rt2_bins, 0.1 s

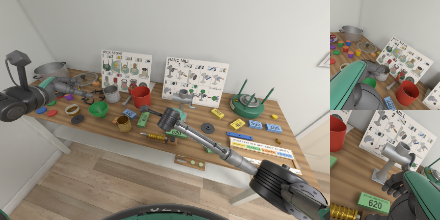R 469 -27 156, 13 7 -99, 91 -40 9, 50, tips 15 14 124, 21 79 125, 4 79 125, -12 80 122, -28 82 110. L 468 302 367, 58 -58 -57, -71 -70 -1, 96, tips 15 12 123, 21 -106 124, 4 -106 125, -13 -107 122, -28 -104 102. Base. Head 0 46. Camera 81 0 649, 70 0 -72, 0 -100 0

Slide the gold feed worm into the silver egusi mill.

0 126 141 117 118 128 134 123 128 128 128 128 128 128 128 128 128 128 128 128 128 128 128 128 128 128 128 128 128 0 128 128 128 128 128 128 128 128 128 128 128 128 128 128 128 128 128 128 128 128
